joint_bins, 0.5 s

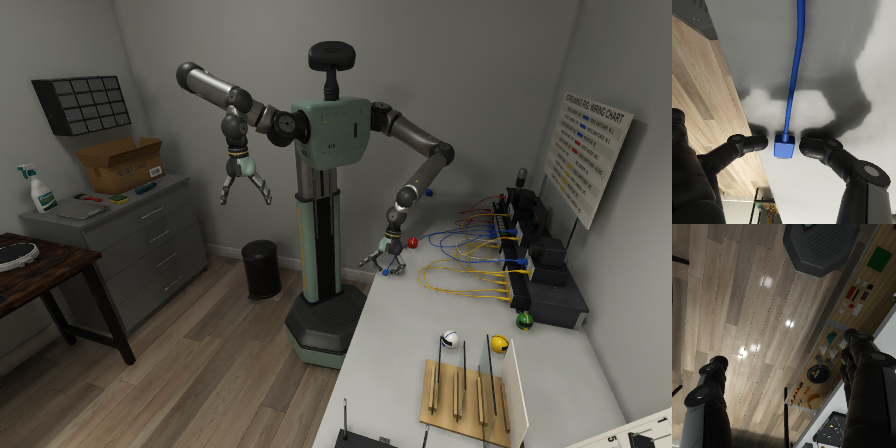R joints 32 129 -27 136 -72 30 56, 268 -469 347, 0 0 -100, 42 91 0, 126, tips 0 -75 145, 23 74 147, 0 74 147, -23 74 147. L joints 71 18 -105 91 -53 -19 10, 482 -26 1, 12 -25 -96, 84 54 -4, 31, tips 0 25 127, 23 -102 129, 0 -24 130, -23 -102 130. Torso joints 798. Base. Camera 1271 -719 764, -76 45 -46, 52 85 -2

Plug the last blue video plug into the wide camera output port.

128 128 128 128 128 128 128 255 128 128 128 128 128 128 128 128 128 128 128 128 128 128 128 128 128 128 128 47 128 125 128 128 128 128 128 131 129 128 128 128 128 128 128 128
